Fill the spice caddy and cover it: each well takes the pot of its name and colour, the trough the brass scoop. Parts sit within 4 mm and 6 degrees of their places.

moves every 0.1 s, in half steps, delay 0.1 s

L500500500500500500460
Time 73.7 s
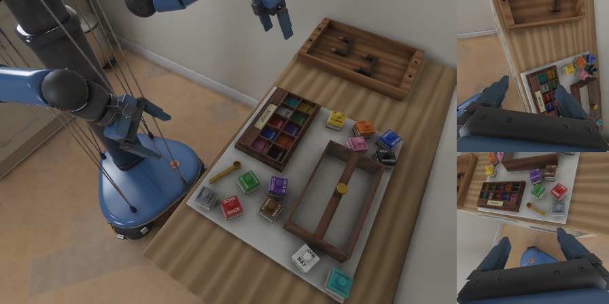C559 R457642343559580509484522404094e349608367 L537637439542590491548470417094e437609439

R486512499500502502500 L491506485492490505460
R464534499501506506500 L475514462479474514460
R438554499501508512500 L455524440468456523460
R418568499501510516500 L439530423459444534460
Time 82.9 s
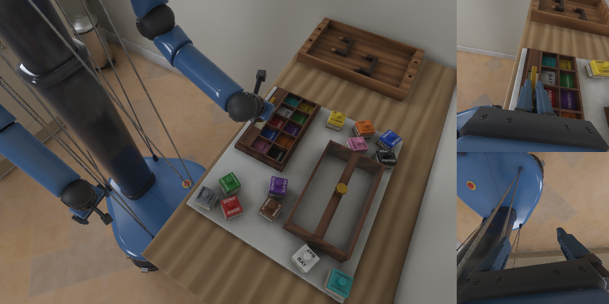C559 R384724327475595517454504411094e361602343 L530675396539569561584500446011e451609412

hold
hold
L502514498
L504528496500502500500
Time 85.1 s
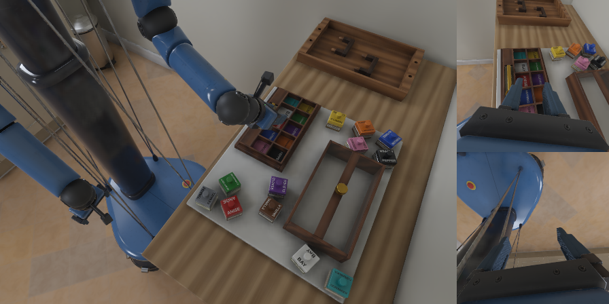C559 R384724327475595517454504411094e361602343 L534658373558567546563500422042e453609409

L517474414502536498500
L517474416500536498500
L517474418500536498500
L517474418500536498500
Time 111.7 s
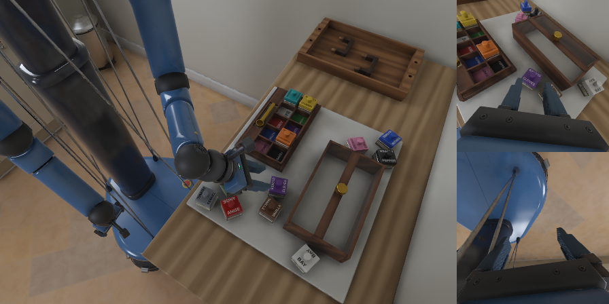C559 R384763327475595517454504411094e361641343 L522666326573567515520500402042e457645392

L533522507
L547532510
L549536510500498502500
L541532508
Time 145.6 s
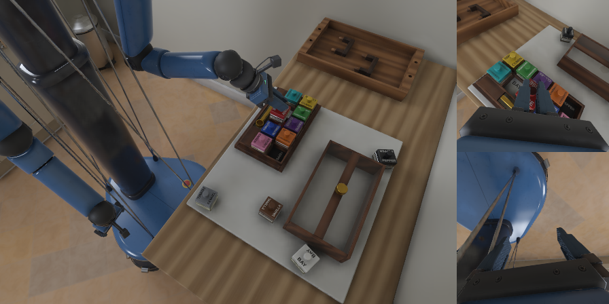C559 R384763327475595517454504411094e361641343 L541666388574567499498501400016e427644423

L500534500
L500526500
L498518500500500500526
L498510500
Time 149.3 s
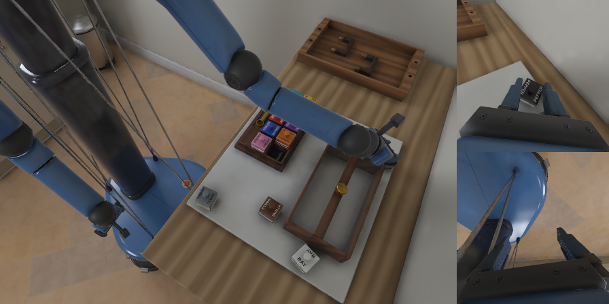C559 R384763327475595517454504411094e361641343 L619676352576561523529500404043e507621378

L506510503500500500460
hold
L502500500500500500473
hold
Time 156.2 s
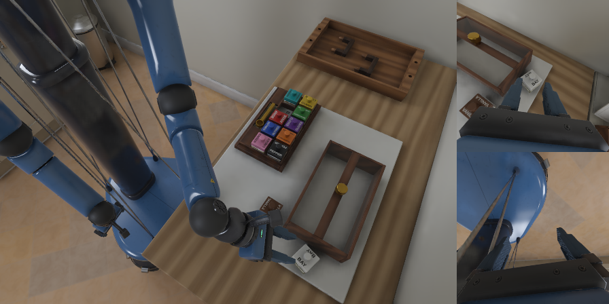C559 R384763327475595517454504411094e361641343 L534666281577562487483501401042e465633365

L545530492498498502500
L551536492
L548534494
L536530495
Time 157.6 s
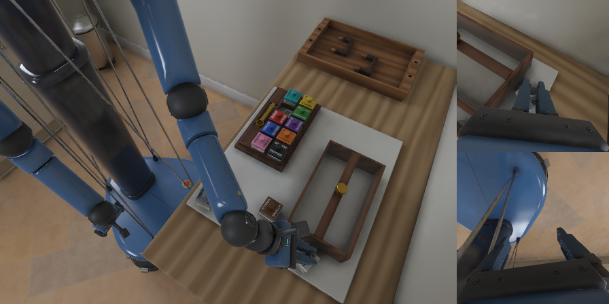C559 R384763327475595517454504411094e361641343 L548678279577563488484500401017e473627359

L500476500
L500446500
L500420504
L501410516500498500500
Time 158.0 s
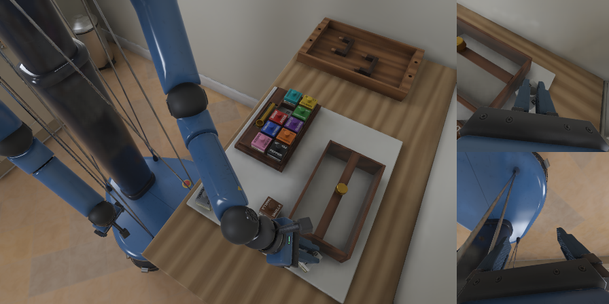C559 R384763327475595517454504411094e361641343 L548670279577563487484500401017e473628360

L502428548500496500500
L501458582500494498500
L503484600500492498500
L503494606500492500500
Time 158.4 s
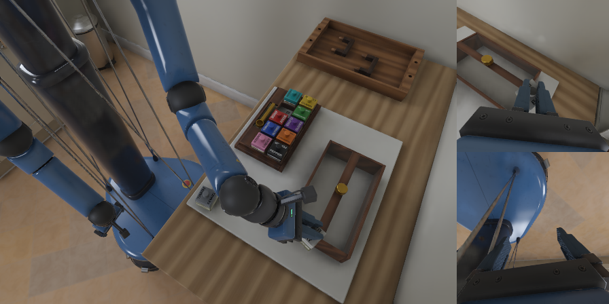C559 R384763327475595517454504411094e361641343 L548657291577563489487499401017e471634367

L503500608500492500500
L503502606502490498500
L503502606502490498500
L503500606500490500500
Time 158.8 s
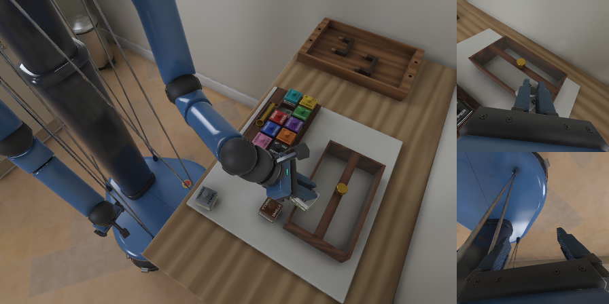C559 R384763327475595517454504411094e361641343 L548657315578563494493500400017e466642383

L501502606500490500500
L501502606500490500500
L503502606502490500500
L503502604502490500500
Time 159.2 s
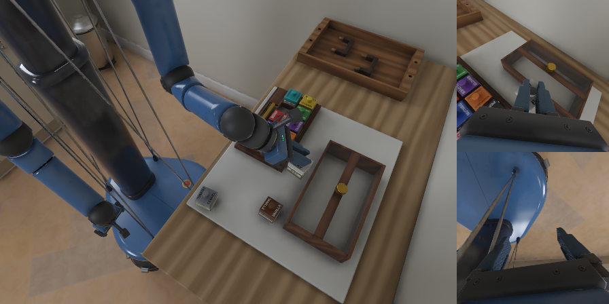C559 R384763327475595517454504411094e361641343 L549657339578563499500499400017e460646399

L501502604500490498500
L501504604500490498500
L501502604500490500500
L501502604500490500500
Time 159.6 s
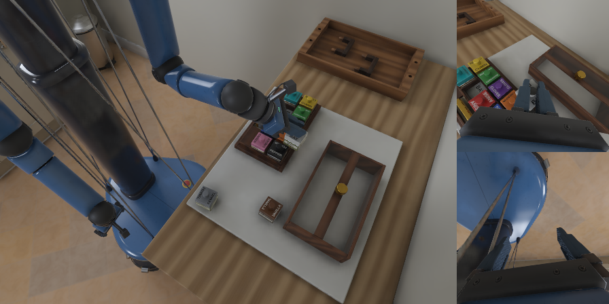C559 R384763327475595517454504411094e361641343 L549658362578563505507499400017e451648411

L503502604502492500500
L503502602502492500500
L501502600
L500502596500494500500
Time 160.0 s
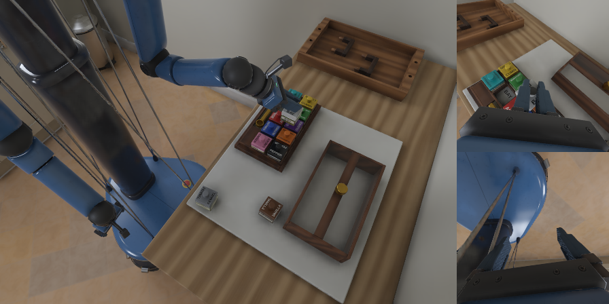C559 R384763327475595517454504411094e361641343 L549658385577563509513499401017e440647418

L501500578
L501500554
L500500528
L501500508
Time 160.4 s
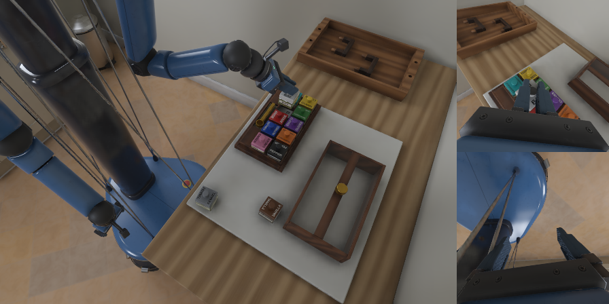C559 R384763327476595517454504411094e361641343 L549659400577563511515499401017e432645418

hold
hold
L500522498502498498500
L500544500
L500548500
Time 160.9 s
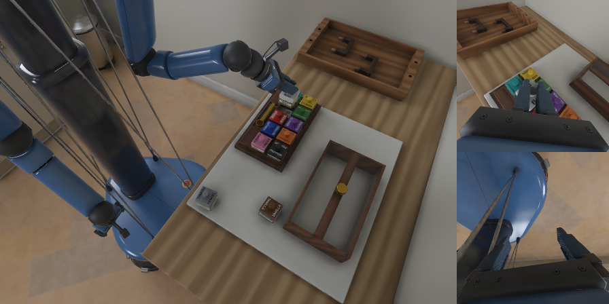C559 R384763327475595517454504411094e361641343 L549661401577562512516500401017e431645418

L498544500
L498540500
L500532500
L500524500
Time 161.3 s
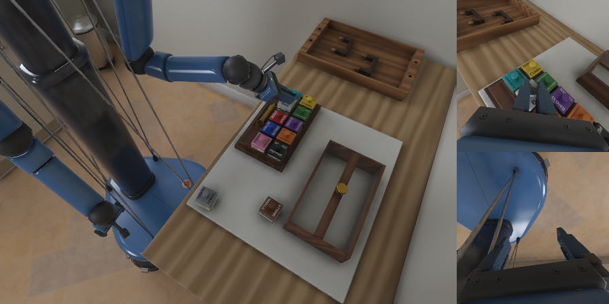C559 R384763327475595517454504411094e361641343 L549671400577562512516500401017e428644419

L500518500500500500526
L500512500
hold
hold
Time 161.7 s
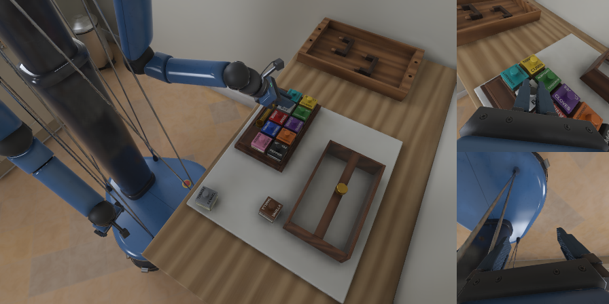C559 R384763327475595517454504411094e361641343 L549675401578562512516500401017e428644419

hold
hold
hold
hold
L493470493
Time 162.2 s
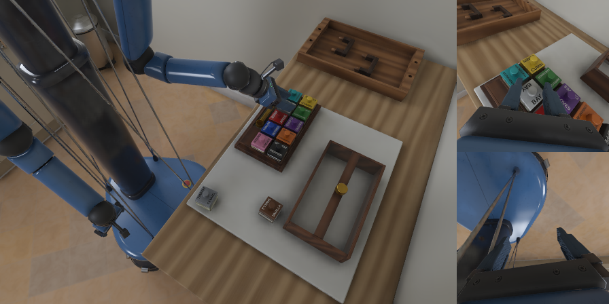C559 R384763327475595517454504411094e361641343 L549675401577562512516500401043e428644419

L490442479500500500514
L497446446500502502500
L507464413500506502500
L511480395500506500500
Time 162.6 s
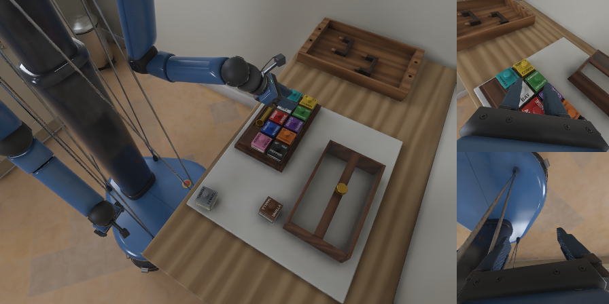C559 R384763327476595517454504411094e361641343 L548665392577562511514500401047e431645421

L513490391500506500500
L513494391500508502500
L513494392500508502500
L513492392498508500500
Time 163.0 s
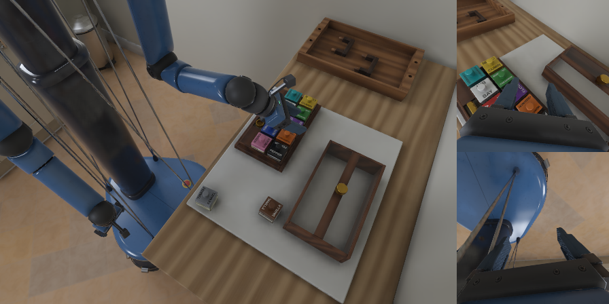C559 R384763327475595517454504411094e361641343 L551663368577563508509501400057e446647416

L513492391498508500500
L511494391500508502500
L513494392500508502500
L513494394498508500500
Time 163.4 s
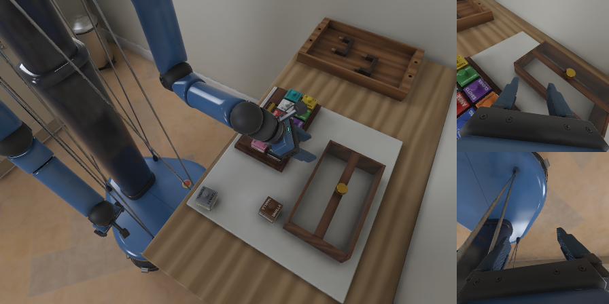C559 R384763327475595517454504411094e361641343 L554662343577563504504501400057e458647403

L511494399498508500500
L509494415
L507494437500504500500
L503496468
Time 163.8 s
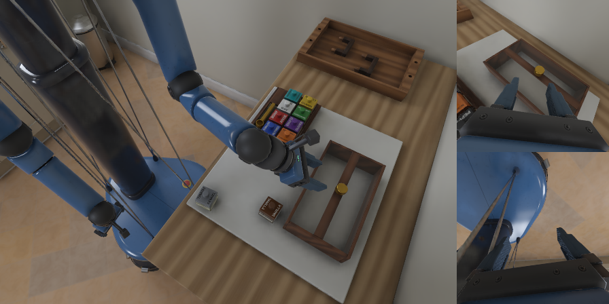C559 R384763327475595517454504411094e361641343 L557661323577563500500500400057e467643388

hold
hold
hold
L500500500
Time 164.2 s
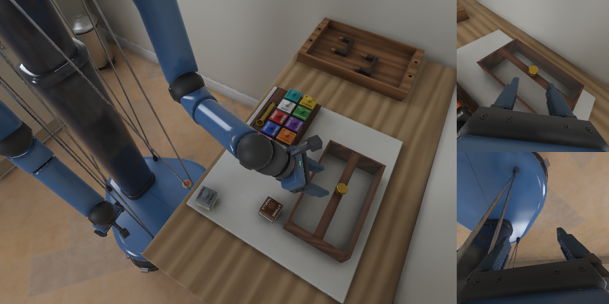C559 R384763327475595517454504411094e361641343 L557660321577563499499500400057e468642385

hold
L516508499
L544520498
L562530499498500502500
L566534498
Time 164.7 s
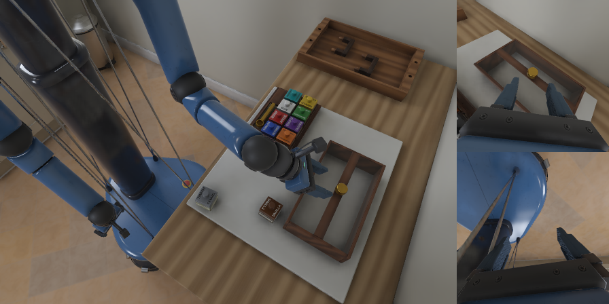C559 R384763327476595517454504411094e361641343 L562663320577563499499500400057e470641384

L556532499
L540526501
L524520500500500498460
L512514499500500500460
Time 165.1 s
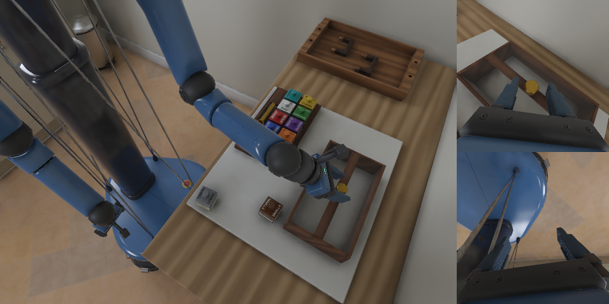C559 R384763327475595517454504411094e361641343 L574670320577564499499500400057e477638381

L506508499500500500460
hold
L500500500500500500460
L498498500500500500463
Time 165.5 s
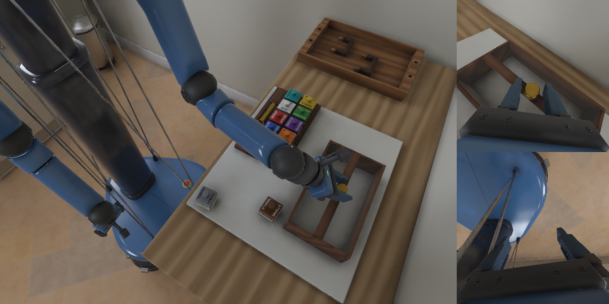C559 R384763327475595517454504411094e361641343 L576672320577564499499500400037e478638381

hold
hold
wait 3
L500482500
L500462500
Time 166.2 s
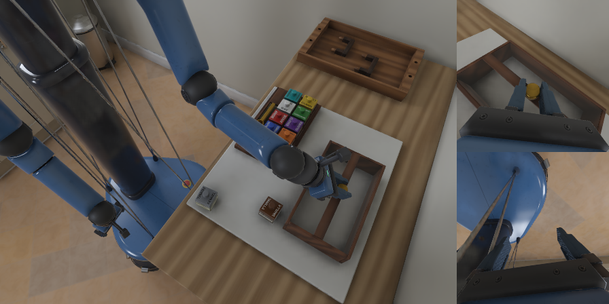C559 R384763327475595517454504411094e361641343 L576672320577564499499500400029e478638381

L500438500
L495424506
L486424527
L476434552
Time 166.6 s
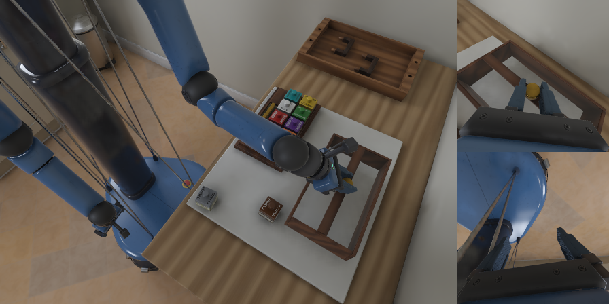C559 R384763327475595517454504411094e361641343 L575660321577564499499500400029e478638380

L466456573
L461478586
L458494592
L458498592
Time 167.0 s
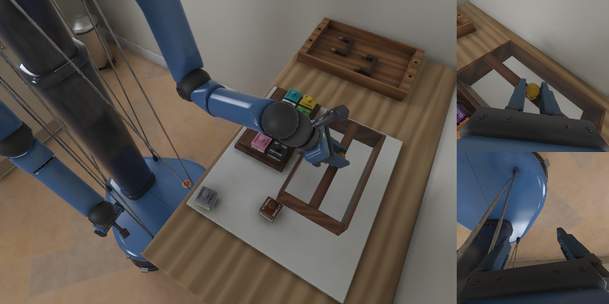C559 R384763327475595517454504411094e361641343 L568651335577564498498499400029e472642390

L458500592
L458502592
L458502592
L458500590
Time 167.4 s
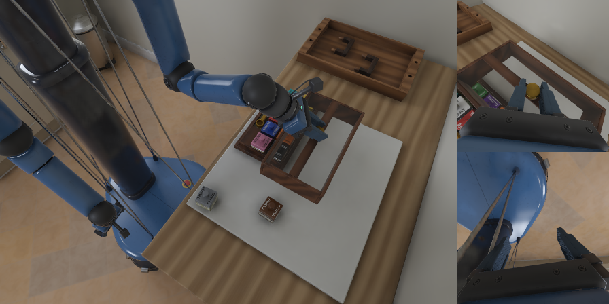C559 R384763327475595517454504411094e361641343 L559651355577564498498499400029e459647404

L458500590
L457500586500500500500
L463500578
L469500565
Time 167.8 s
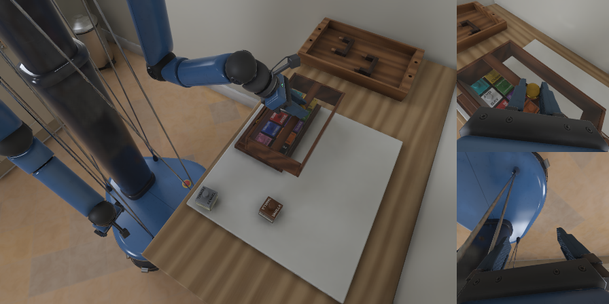C559 R384763327475595517454504411094e361641343 L549651374577564498498499400029e444647416

L476500550
L483498536
L490498519
hold
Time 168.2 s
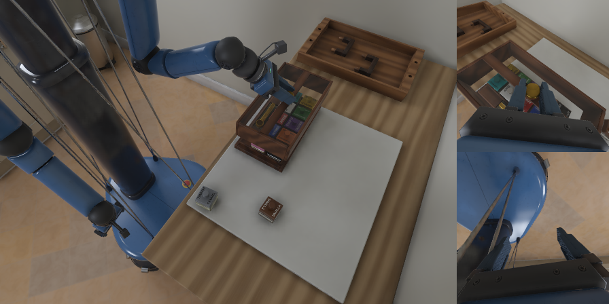C559 R384763327475595517454504411094e361641343 L544652386577564498498499400029e433645421

hold
hold
L500518500502498498500
L500538500
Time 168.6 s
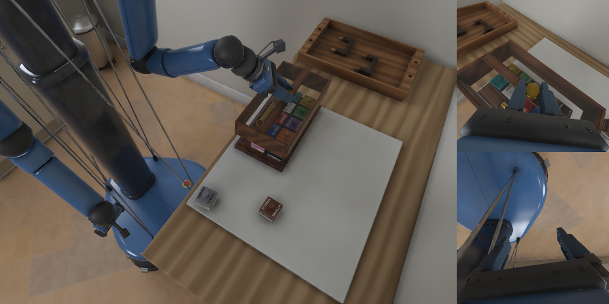C559 R384763327475595517454504411094e361641343 L544652387577564499499500400029e432645421

L500544500500500498500
L498540500
L498536500
L498530500
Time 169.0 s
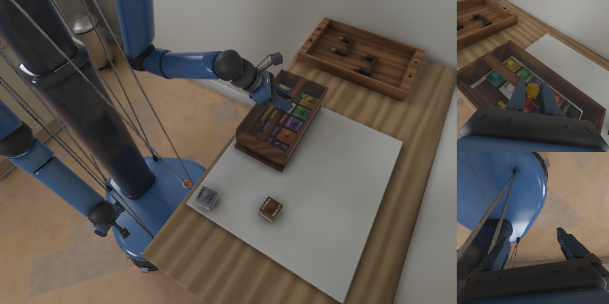C559 R384763327475595517454504411094e361641343 L544662387578563499499500400029e429644423

L498522500
L498516500500500500527
L498508498
L500502498
